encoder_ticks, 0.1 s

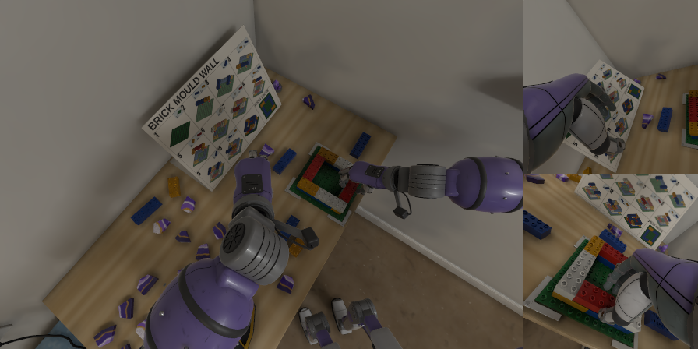R joints 119 45 -104 111 63 -46 39, 522 -69 62, 0 1 -100, 78 63 1, 31, tips 15 23 124, 24 69 126, 7 70 125, -11 43 55. L joints 128 66 -77 120 67 -70 48, 540 210 279, 25 -4 -97, -95 17 -26, 47, tips 15 -16 124, 24 -77 125, 6 -78 125, -10 -40 66. Torso joints 408. Base. Camera 372 239 769, 35 -7 -94, -26 -97 -2
3405,2561,869,3315,2766,1524,2495,31,15,23,124,24,69,126,7,70,125,-11,43,55,3502,2795,1167,3414,2811,1252,2595,47,15,-16,124,24,-77,125,6,-78,125,-10,-40,66,408,0,0,2048

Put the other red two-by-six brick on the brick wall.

3419,2585,872,3337,2793,1523,2463,41,15,18,125,24,73,126,6,74,125,-11,42,60,3502,2795,1167,3414,2810,1252,2596,47,15,-16,124,24,-78,125,6,-78,125,-10,-40,66,408,0,0,2048
